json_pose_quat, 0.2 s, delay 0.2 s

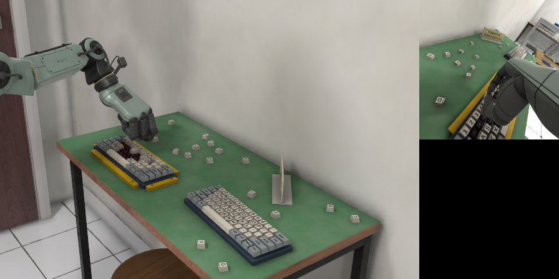R 416 314 50, 11 13 -99, 73 -69 -1, 1, tips 22 41 129, 24 69 131, 8 53 79, -13 50 70. Base. Camera 506 -1042 650, 6 91 -41, 100 -7 1
{"arm": {"position": [0.416, 0.314, 0.050], "rotation": [0.037, -0.915, -0.394, -0.078], "gripper": 0.001, "thumb": [0.022, 0.041, 0.129], "index": [0.024, 0.069, 0.131], "middle": [0.008, 0.053, 0.079], "ring": [-0.013, 0.050, 0.070]}, "base": [0.000, 0.000, 0.000]}

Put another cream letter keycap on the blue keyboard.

{"arm": {"position": [0.414, 0.281, 0.049], "rotation": [0.023, -0.962, -0.259, -0.083], "gripper": 0.000, "thumb": [0.023, 0.045, 0.127], "index": [0.025, 0.066, 0.130]}}
